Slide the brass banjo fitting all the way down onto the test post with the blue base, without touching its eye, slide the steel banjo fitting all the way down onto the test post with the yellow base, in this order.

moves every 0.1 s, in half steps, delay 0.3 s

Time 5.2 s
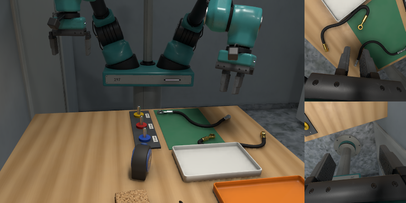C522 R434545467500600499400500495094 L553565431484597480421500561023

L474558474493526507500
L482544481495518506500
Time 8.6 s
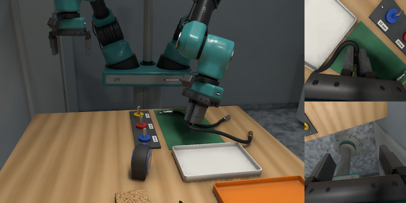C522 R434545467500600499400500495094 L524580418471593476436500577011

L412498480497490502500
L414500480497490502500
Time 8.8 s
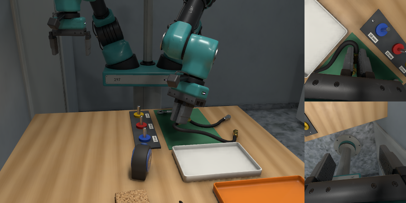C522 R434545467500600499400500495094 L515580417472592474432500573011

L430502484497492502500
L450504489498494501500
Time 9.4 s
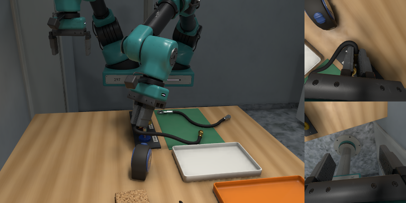C522 R434545467500600499400500495094 L489580412473591468424500565011

hold
hold
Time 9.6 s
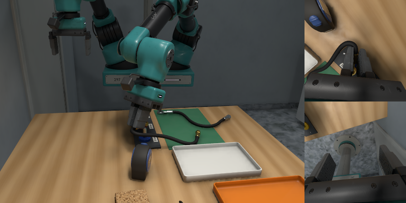C522 R434545467500600499400500495094 L488581412473591468424500565011

L500504500503500500500
L500510503
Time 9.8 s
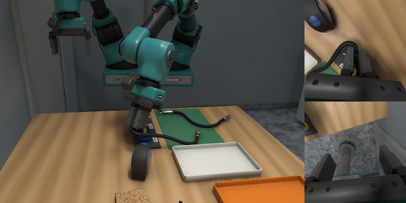C522 R434545467500600499400500495094 L488581412472591468424500565011

L500512503
L500508500
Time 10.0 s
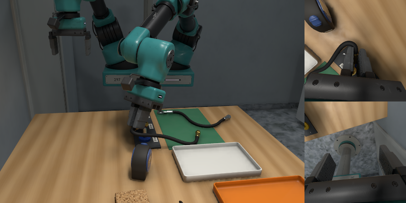C522 R434545467500600499400500495094 L488582412472591468424500565011

L500508500
L500508500
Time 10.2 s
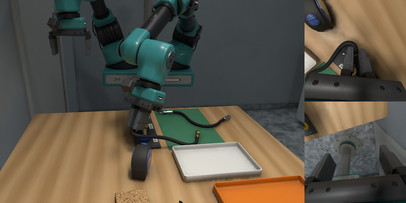C522 R434545467500600499400500495094 L488583412472591469424499565011

L500510500
L500510500
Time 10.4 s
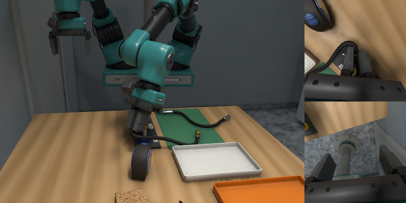C522 R434545467500600499400500495094 L488584412472591469424499565011

hold
hold
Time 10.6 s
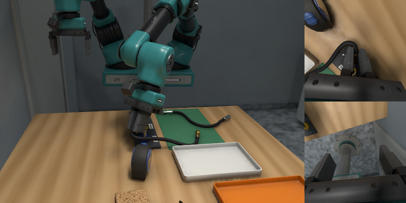C522 R434545467500600499400500495094 L488585412472591469424499565011

hold
hold
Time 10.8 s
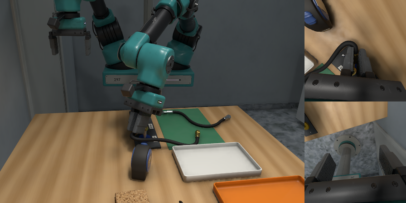C522 R434545467500600499400500495094 L488585412472591469424499565011

L500512500
L500522500
L500524500497500500500
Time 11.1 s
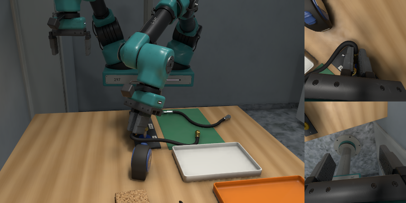C522 R434545467500600499400500495094 L488586412472591469424499565011

L500518500
L500516500
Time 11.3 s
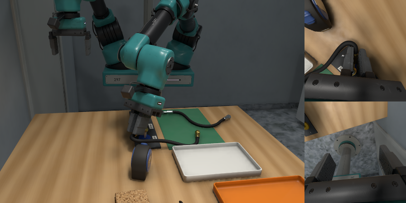C522 R434545467500600499400500495094 L488587412472591469424499565011

L502514499
hold
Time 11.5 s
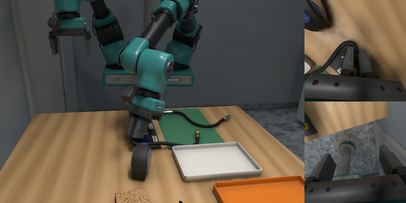C522 R434545467500600499400500495094 L488589412472591468424500565011

hold
L500504500500500500513
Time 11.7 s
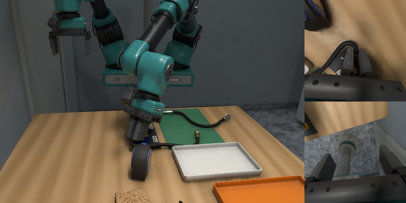C522 R434545467500600499400500495094 L488591412472591468424500565011

hold
hold
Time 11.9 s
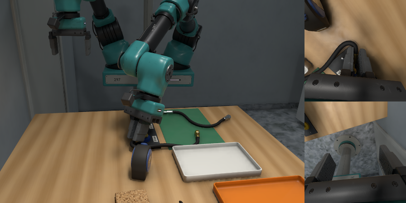C522 R434545467500600499400500495094 L488591412472591468424500565011

L500498500
hold
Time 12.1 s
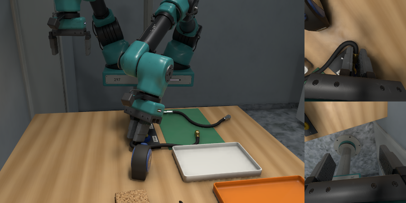C522 R434545467500600499400500495094 L488592412473591468424500565018

hold
hold
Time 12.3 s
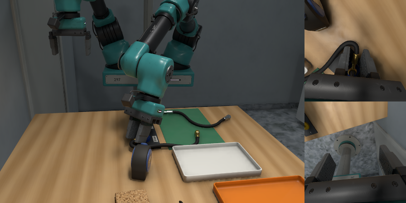C522 R434545467500600499400500495094 L488592412472591468424500565024

R520508500500488500460 L499478498
R540516501503476500460 L498452497
R554522500506470501460 L502428496
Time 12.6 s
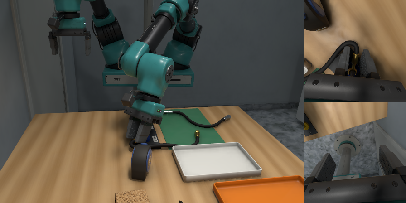C522 R434545467500600499400500495094 L488592412472591468424500565024

R562524500506466501460 L511418502
R564524501503464500460 L539424516
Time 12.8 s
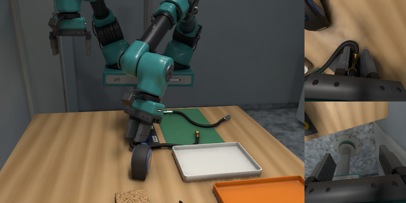C522 R436545467500600499400500491089 L488590412472591468424500565024

R563526502503464500464 L564438530
R564526503504462502500 L584446538
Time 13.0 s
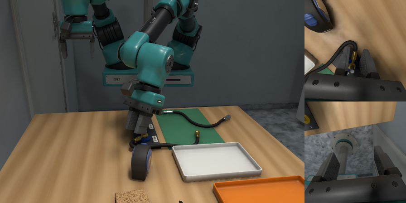C522 R441548467500600502402500480071 L488582411472591468424500565024

R563526502504464502500 L588454543
R564526501504464502500 L592458545
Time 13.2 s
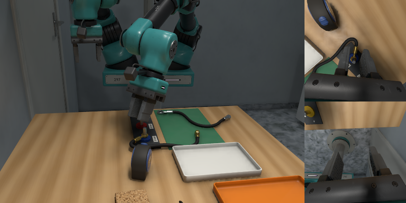C522 R449550467499600503406500467053 L491574413472591468424500565024

R563526499504464502500 L590458543
R564526501504464502500 L590458543
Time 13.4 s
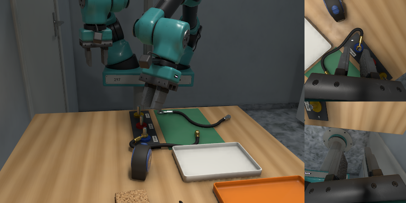C522 R456553467498600504411500454035 L500568417472591468424500565024

R563526502501464502500 L590458543
R563526502501462502500 L590458543
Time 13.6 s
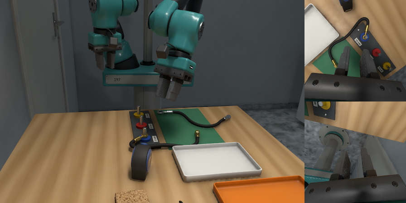C522 R463556467496600505419500442026 L510563422472591468424500565024

R562526500502464503500 L590458543
R563528499502464503500 L592458545
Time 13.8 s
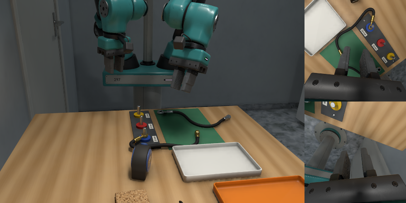C522 R470559467495600506427500431026 L521558426472590468424500565024

R564530501502464503500 L592456545
R562532500502464503500 L589458542
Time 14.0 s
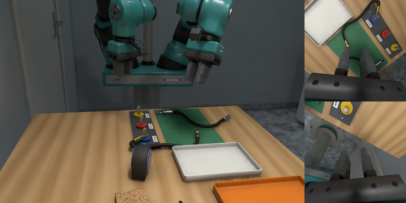C522 R477562467493600506438500421026 L531554431472590468424500565024

R563534499501464504500 L589458542
R562536500501464504500 L588460543
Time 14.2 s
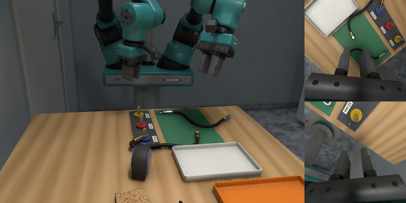C522 R484565467491599505450500413026 L541549436472590468424500565024

R562536500500464503500 L582460539
R563540499500462503500 L567468531
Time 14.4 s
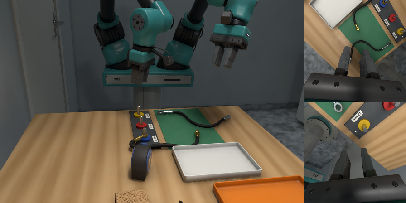C522 R491568467488599505462500407026 L551544440472591468424500565024

R562540500501464504500 L542480521
R550536498501472502500 L521492509
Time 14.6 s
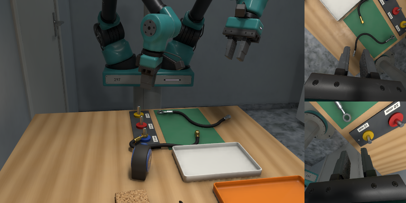C522 R498572467486599504475500403026 L561540445472591468424500565024

R539526499500478500500 L507498503
R519514499
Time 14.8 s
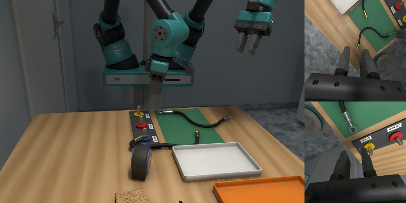C522 R505577467484599501490500401026 L568536449472591468424500565024

R507504500498496501500
hold
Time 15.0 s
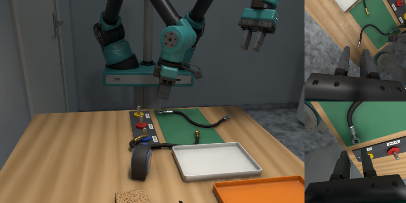C522 R511581467483599500501500400026 L571535450472591468424500565024

hold
R508518501
